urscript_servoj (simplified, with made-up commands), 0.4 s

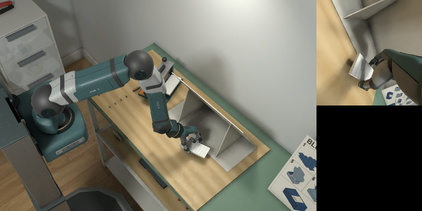R joints 25 64 111 -41 -43, 539 -235 54, 7 -48 -87, 99 14 0, 37, tips 15 11 124, 16 82 126, 6 44 69. Torso joints 855. Base. Camera -62 -895 1467, 33 52 -78, 83 -56 -2
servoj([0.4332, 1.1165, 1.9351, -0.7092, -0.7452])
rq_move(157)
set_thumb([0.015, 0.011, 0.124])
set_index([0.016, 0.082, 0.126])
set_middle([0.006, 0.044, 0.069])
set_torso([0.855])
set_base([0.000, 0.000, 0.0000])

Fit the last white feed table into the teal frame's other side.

servoj([0.4189, 1.1748, 1.9681, -0.9277, -0.9691])
rq_move(169)
set_thumb([0.015, 0.013, 0.124])
set_index([0.015, 0.080, 0.125])
set_middle([0.006, 0.044, 0.070])
